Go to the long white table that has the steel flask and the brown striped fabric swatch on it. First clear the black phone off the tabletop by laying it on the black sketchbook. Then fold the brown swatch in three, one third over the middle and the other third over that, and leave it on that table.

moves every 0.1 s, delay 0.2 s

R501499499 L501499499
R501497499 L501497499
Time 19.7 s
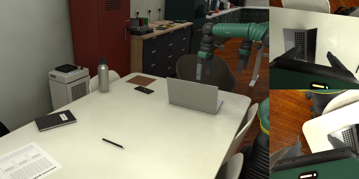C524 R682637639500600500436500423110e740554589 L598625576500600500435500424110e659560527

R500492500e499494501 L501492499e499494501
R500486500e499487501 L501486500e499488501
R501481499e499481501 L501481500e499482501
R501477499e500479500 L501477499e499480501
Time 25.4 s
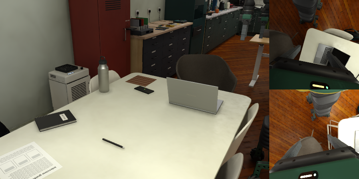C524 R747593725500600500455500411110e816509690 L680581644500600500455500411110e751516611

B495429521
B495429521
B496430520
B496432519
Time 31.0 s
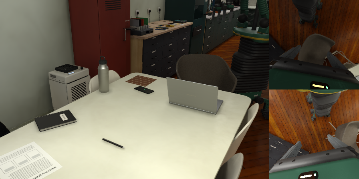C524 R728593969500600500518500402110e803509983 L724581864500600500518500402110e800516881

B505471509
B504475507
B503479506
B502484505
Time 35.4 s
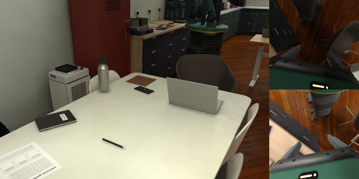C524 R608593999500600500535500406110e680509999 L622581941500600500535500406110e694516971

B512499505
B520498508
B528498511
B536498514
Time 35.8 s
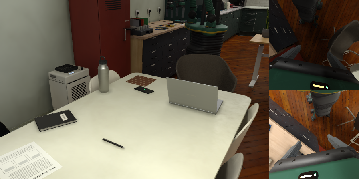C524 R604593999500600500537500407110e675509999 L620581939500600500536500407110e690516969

B543498517
B549497520
B554497522
B558497524
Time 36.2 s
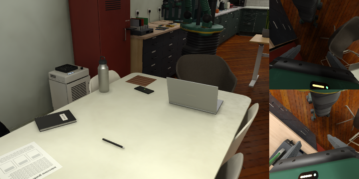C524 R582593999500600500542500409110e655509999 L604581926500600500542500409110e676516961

B562497526
B566497527
B568497527
B568497528
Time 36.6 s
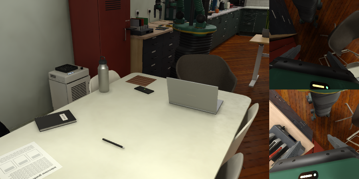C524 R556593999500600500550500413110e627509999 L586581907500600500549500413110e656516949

B568497528
B567496527
B564496526
B561497525
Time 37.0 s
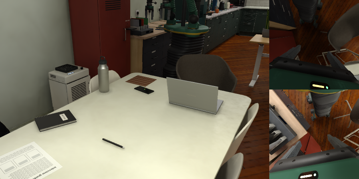C524 R530593984500600500557500418110e597509999 L569581886500600500557500418110e635516934

B557498524
B552497522
B546497519
B540498516
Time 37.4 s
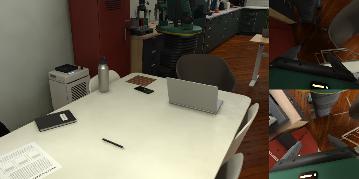C524 R512593965500600500562500422110e574509999 L557581870501600500562500421110e618515920

B533498513
B525498510
B517499507
B509500504
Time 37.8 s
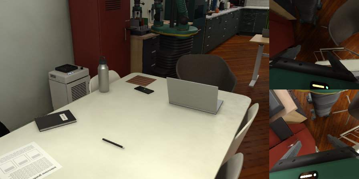C524 R501593951500600501565500424110e560509999 L550581858501600500565500424110e608515911

B504500501
B508500500
B519500500
B530500500
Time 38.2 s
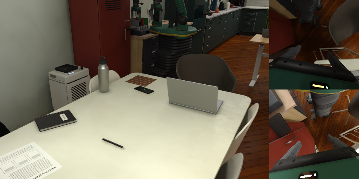C524 R499592948500600500566500425110e557509998 L549580856500600500566500425110e606515908

B539499501
B546499501
B553500501
B559500501
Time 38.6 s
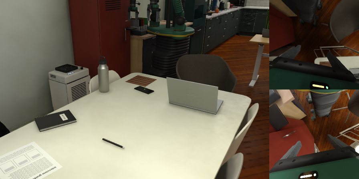C524 R486593937500600500566500425110e544509987 L536581844500600500566500425110e593516897

B563500502
B565500502
B566500501
B565500501
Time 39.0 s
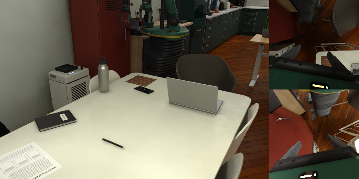C524 R462593915500600500566500425110e523509968 L513581823500600500566500425110e573516879

B562500501
B558500501
B553500501
B546500501
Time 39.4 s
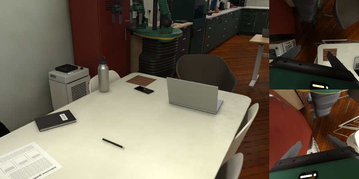C524 R442593897500600500567500425110e503509950 L493581805501600500566500425110e552515860

B537499501
B528499501
B519500501
B509501500
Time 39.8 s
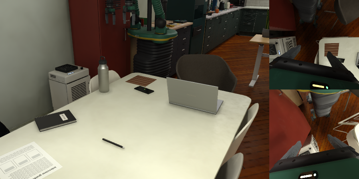C524 R431593887500600501567500426110e490509938 L482581795501600501567500425110e539515849

B506500500
B513500501
B526500502
B537501503
